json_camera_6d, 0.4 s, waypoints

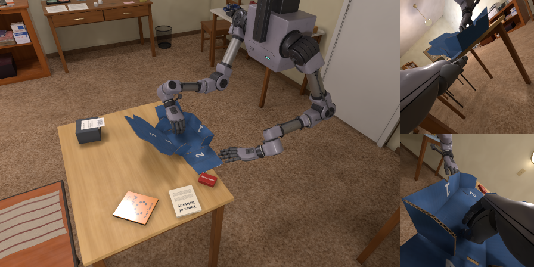R -110 -19 1466, 6 84 53, 52 43 -74, 10, tips 14 35 124, 22 60 125, 5 60 125, -12 61 122, -31 61 109. L 186 152 1408, -41 68 61, 91 36 21, 29, tips 56 -104 74, 30 -143 97, 5 -153 102, -20 -145 97, -44 -122 85. Base. Camera 1702, 2 -77 -64
{"right": {"position": [-0.110, -0.019, 1.466], "rotation": [0.853, -0.320, 0.412, 0.518, 0.432, -0.738], "gripper": 0.010, "thumb": [0.014, 0.035, 0.124], "index": [0.022, 0.060, 0.125], "middle": [0.005, 0.060, 0.125], "ring": [-0.012, 0.061, 0.122], "little": [-0.031, 0.061, 0.109]}, "left": {"position": [0.186, 0.152, 1.408], "rotation": [0.075, -0.637, 0.767, 0.910, 0.358, 0.208], "gripper": 0.029, "thumb": [0.056, -0.104, 0.074], "index": [0.030, -0.143, 0.097], "middle": [0.005, -0.153, 0.102], "ring": [-0.020, -0.145, 0.097], "little": [-0.044, -0.122, 0.085]}, "base": [0.000, 0.000, 0.000]}

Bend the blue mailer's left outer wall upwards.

{"right": {"position": [-0.108, -0.011, 1.473], "rotation": [0.852, -0.323, 0.411, 0.519, 0.424, -0.742], "gripper": 0.027, "thumb": [0.009, 0.018, 0.126], "index": [0.021, 0.060, 0.126], "middle": [0.005, 0.061, 0.125], "ring": [-0.012, 0.062, 0.122], "little": [-0.031, 0.061, 0.109]}, "left": {"position": [0.153, 0.152, 1.379], "rotation": [0.075, -0.636, 0.768, 0.910, 0.359, 0.209], "gripper": 0.030, "thumb": [0.055, -0.103, 0.074], "index": [0.030, -0.143, 0.097], "middle": [0.005, -0.153, 0.102], "ring": [-0.020, -0.145, 0.097], "little": [-0.044, -0.122, 0.085]}, "base": [0.000, 0.000, 0.000]}
